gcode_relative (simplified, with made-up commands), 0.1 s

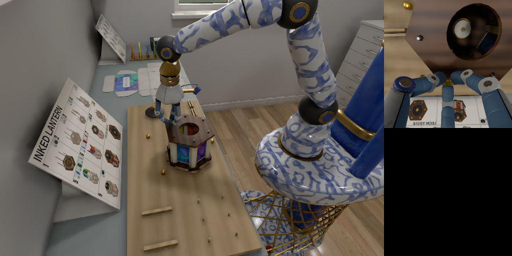R 527 -120 170, 2 0 -100, 50 87 1, 9, tips 0 -12 145, 11 6 145, -11 6 145. Base. Camera 584 487 639, -17 -75 -64, -98 19 3

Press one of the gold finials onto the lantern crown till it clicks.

G91 G1 X0.0 Y0.0 Z0.0 A0.0 B0.0 C0.0 S23.6
